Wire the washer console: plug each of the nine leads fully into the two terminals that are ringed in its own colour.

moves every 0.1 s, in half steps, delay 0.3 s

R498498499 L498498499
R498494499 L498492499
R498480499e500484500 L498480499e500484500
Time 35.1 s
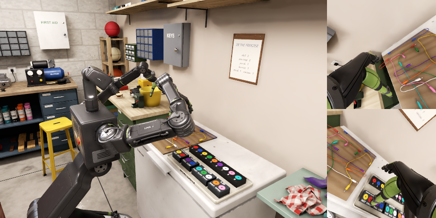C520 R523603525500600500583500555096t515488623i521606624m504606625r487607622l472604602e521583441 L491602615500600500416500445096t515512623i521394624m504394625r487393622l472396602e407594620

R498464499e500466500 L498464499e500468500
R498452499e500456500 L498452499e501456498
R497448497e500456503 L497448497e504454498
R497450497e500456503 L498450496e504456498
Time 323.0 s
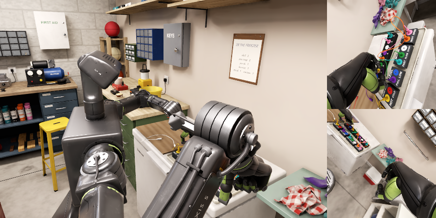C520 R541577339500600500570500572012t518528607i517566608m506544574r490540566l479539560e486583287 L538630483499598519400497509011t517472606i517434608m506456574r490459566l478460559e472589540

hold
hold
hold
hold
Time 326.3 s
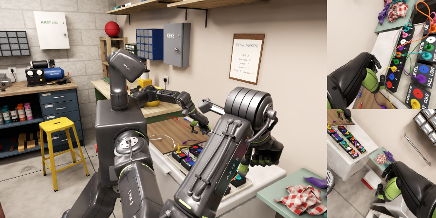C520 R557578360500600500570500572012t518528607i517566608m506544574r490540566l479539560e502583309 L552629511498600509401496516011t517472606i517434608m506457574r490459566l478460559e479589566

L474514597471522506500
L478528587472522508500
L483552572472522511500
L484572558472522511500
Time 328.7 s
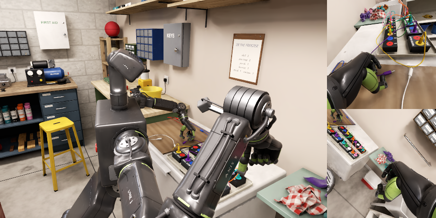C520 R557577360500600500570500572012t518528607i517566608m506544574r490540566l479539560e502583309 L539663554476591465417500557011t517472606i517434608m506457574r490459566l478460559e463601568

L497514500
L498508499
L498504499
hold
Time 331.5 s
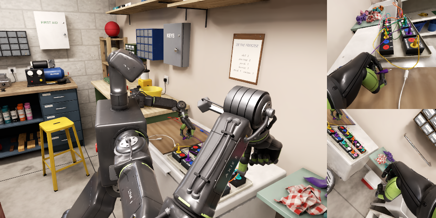C520 R557577361500600500570500572012t518528607i517566608m506544574r490540566l479539560e502583309 L538656551478593471420500559001t518466606i519444608m506456567r490460559l479460554e459598569

L529438445527478484500i500505497m500500499e500476503
L539462431527478487500t500496498i501505497r500499498e528488501
L548482420527480487500m500500498l500499499
L552494415529480488500i501506497
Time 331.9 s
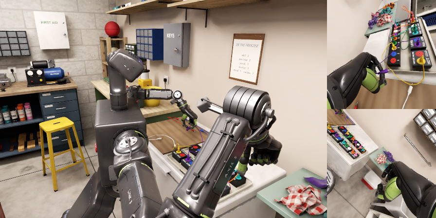C520 R557577360500600500570500572012t518528607i517566608m506544574r490540566l479539560e502583309 L543636543494599487411501546001t518466606i519444608m506455565r490459558l479460553e451590570

L555498412529478488500r500499499
L556498411529478488500
L555498412530478489500t500495498
L553498411530478489500e643502433
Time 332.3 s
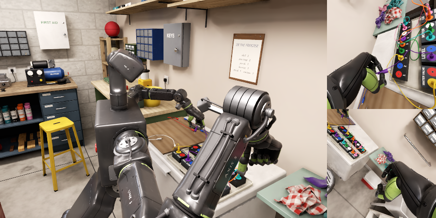C520 R557577360500600500570500572012t518528607i517566608m506544574r490540566l479539560e502583309 L553631527504600508405501532001t518466606i519444608m506455563r490458557l478458551e462590570

L553502411531478492500t500494497i502507496e641494416
Re500500500 L551508417531478492500
L544520424531478495500t500493496i501508495
L534542439528482495500
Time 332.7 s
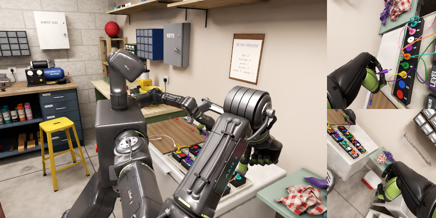C520 R557577360500600500570500572012t518528607i517566608m506544574r490540566l479539560e502583309 L565631508508595531401503517001t518466606i519444608m506455563r490457556l478458551e492592560

L524566457521486497500
L512562476513492498500
L505546488
L501528496
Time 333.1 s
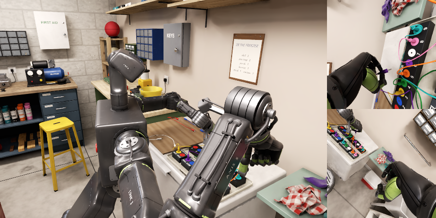C520 R557578360500600500570500572012t518528607i517566608m506544574r490540566l479539560e502583309 L575636492505585553400505502001t518466606i519444608m506455563r490457556l478458551e516593538

L498516499
hold
hold
L499498502
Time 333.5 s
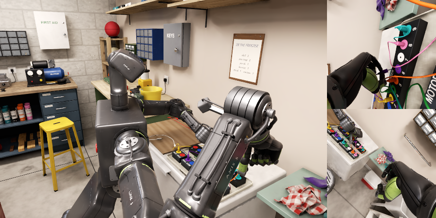C520 R557577360500600500570500572012t518528607i517566608m506544574r490540566l479539560e502583309 L578647488504582558400506498001t518466606i519444608m506455563r490457556l478458551e519599530

hold
hold
hold
hold
hold
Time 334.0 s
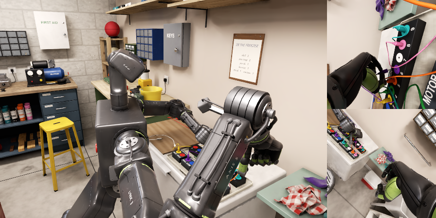C520 R557577360500600500570500572012t518528607i517566608m506544574r490540566l479539560e502583309 L578648488504582557400506498001t518466606i519444608m506455563r490457556l478458551e519599530

L497498503
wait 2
L492504493
L486510488
L488512490
L494510498
L499508504
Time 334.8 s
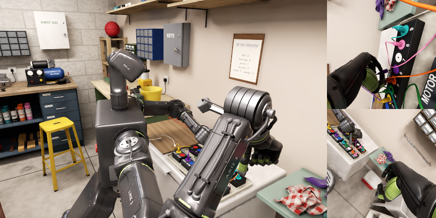C520 R557577360500600500570500572012t518528607i517566608m506544574r490540566l479539560e502583309 L577649487504582557400506499001t518466606i519444608m506455563r490457556l478458551e519600530

L502508510
L503508508
L503506505
L500504500t500493497i501508496
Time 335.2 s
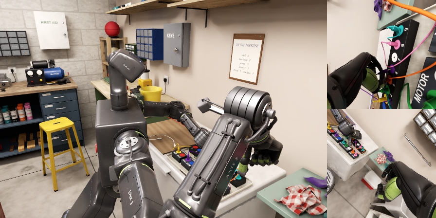C520 R557577360500600500570500572012t518528607i517566608m506544574r490540566l479539560e502583309 L576651487504582557400506498001t518466606i519444608m506455563r490457556l478458551e519601529

L498500496t500494498i501507497
L498498490t501493497i502508496
L496496486t501492496i502509495
L496496483
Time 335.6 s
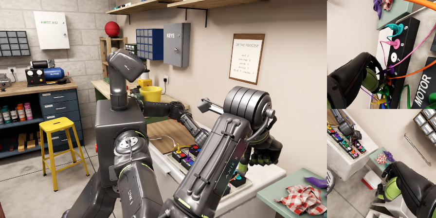C520 R557577360500600500570500572012t518528607i517566608m506544574r490540566l479539560e502583309 L577653487504582557400506498001t517466606i518444608m506455563r490457556l478458551e519602530

L494498482t501491496
L495500488
L497502492
hold
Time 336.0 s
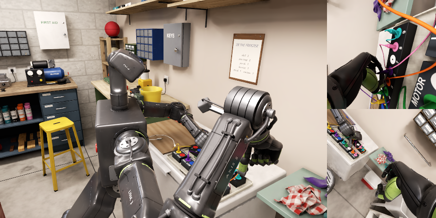C520 R557577360500600500570500572012t518528607i517566608m506544574r490540566l479539560e502583309 L577652485504582557400506498001t517466606i519444609m506455563r490457556l478458551e520602528

hold
hold
hold
hold
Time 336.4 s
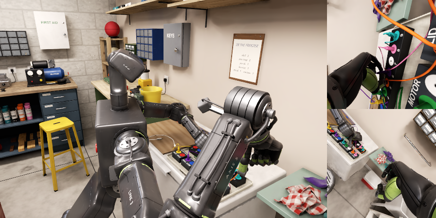C520 R557577360500600500570500572012t518528607i517566608m506544574r490540566l479539560e502583309 L577652483504582557400506498001t516466606i519444609m506455563r490457556l478458551e521603526

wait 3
Lt502492496
Lt502494497i501507496m500499499
Lt501496498i500505497m500499500
Lm500500501r500500501
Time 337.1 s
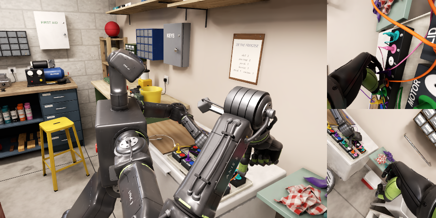C520 R557577360500600500570500572012t518528607i517566608m506544574r490540566l479539560e502583309 L577652483504582557400506498001t516466606i519444609m506455563r490457556l478458551e521603526

L497498500t501494497i501507496
hold
L498502499r500500499
L497506500m500500499
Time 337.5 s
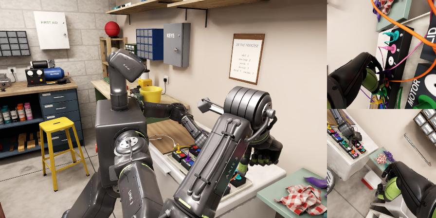C520 R557577360500600500570500572012t518528607i517566608m506544574r490540566l479539560e502583309 L577652483504582557400506498001t517466606i518444609m506455563r490457556l478458551e521603526

L497508500t502493497i502508495
L497508500t502492496i502509494e501498498
L496508502t502490496i502511494
Lt502489495i502512493
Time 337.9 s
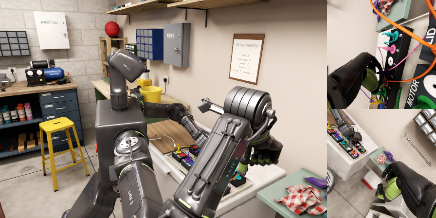C520 R557577360500600500570500572012t518528607i517566608m506544574r490540566l479539560e502583309 L577653483504582557400506498001t517466606i518444609m506455564r490457556l478458551e521603526

Lt502488494i503513492
Lt502486493i503514491
hold
L497502503t502488494i503512492m500500501r499500501
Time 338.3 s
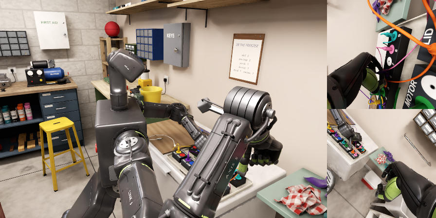C520 R557577360500600500570500572012t518528607i517566608m506544574r490540566l479539560e502583309 L577654482504582557400506499001t517466606i518444609m507455563r490457556l478458551e521603525

L497498500t501494497i501504496m500501505r499500503l501502503
L499492502492502503500t501500499i500497498m500499508r500502507l500501505
L500484506479508506500t501502500i500494499m500501509r500502508l501502507
L499476510471512506500t500503501m500500508
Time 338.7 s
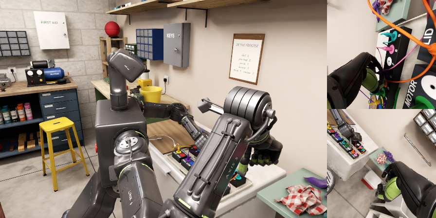C520 R557577360500600500570500572012t518528607i517566608m506544574r490540566l479539560e502583309 L577654482504582557400506499001t517466606i518444609m507455563r490457557l478458551e521603525

L498474514467512508500t500503501i499497500m499501506r500501503l501501503
L498478511476508506500
L499488504490504502500r500500501l500500501
L500496500
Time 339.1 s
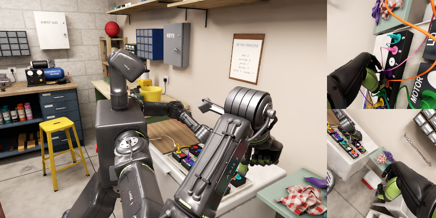C520 R557577360500600500570500572012t518528607i517566608m506544574r490540566l479539560e502583309 L577651483503590543400502504005t518467606i518438608m507456574r490459565l479461559e518602532

Lm500500499
hold
hold
hold
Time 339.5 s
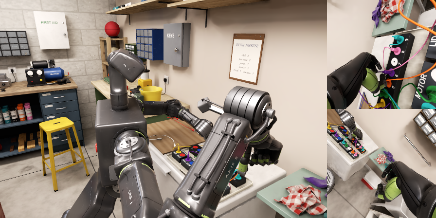C520 R557577360500600500570500572012t518528607i517566608m506544574r490540566l479539560e502583309 L577649483503593536400500507006t517468606i518438607m506457576r490460566l479461560e515601536

hold
Lt500496500i500503500
L496500502t500495500i501505500
L496502505
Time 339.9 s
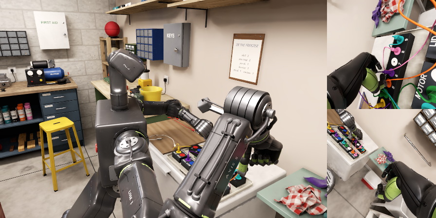C520 R557577360500600500570500572012t518528607i517566608m506544574r490540566l479539560e502583309 L577649483503593536400500507006t517468606i518438607m506457575r490459566l479461560e515601536

Li501505500
Lt500499500i500505500
L497500500t500499500i500505500
Lt500503500i500505500
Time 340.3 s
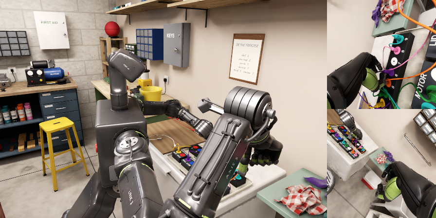C520 R557577360500600500570500572012t518528607i517566608m506544574r490540566l479539560e502583309 L577650484503593536400500507000t518464607i519442608m506457574r490459566l479461560e515601537

L497506500t500501499i500501499
L497514500t501494496i501506496m500499498r500500498l500500498
L497522503t501487493i502510493m500500497r500500497l501500497
L497528503t502484492i503513492m500500497
